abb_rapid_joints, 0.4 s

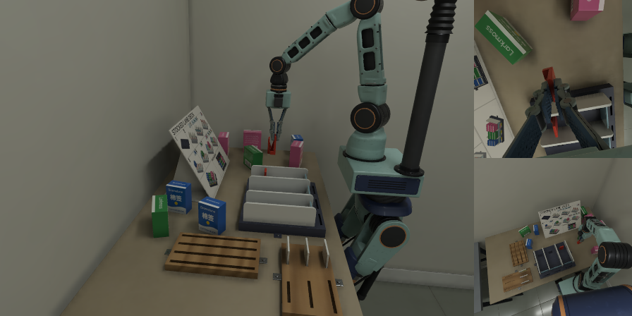R joints 34 5 11 126 -2 48 -115, 353 -140 170, 1 -1 -100, -100 -5 -1, 7. Torso joints 392. Base. Camera 365 1211 570, 10 -93 -35, -99 -11 2
MoveAbsJ [34.1,5.1,11.3,126.4,-1.6,48.2,-114.7], vmax, fine, tool0;
g_MoveTo 6.8;
Set_torso [391.8];
Set_base [0.0,0.0,0.0];

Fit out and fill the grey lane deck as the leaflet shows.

MoveAbsJ [23.5,5.0,18.2,124.2,-1.4,50.8,-96.5], vmax, fine, tool0;
g_MoveTo 0.0;
